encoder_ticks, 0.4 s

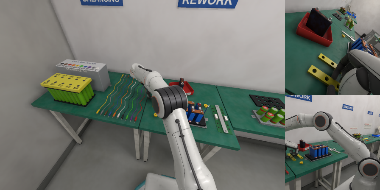R joints -31 47 63 -69 114 90, 662 213 -3, -1 -3 -100, -3 -100 3, 7, tips 24 45 154, 25 84 156, 9 62 97, -14 57 87, -30 57 78. Torso joints 353. Base. Camera 23 176 626, 72 16 -67, 22 -98 0
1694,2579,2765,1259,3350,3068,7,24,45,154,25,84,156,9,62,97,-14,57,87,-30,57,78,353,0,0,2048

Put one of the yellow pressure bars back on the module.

1695,2567,2756,1243,3377,3042,0,25,51,152,26,78,153,9,62,91,-15,58,82,-30,58,73,353,0,0,2048
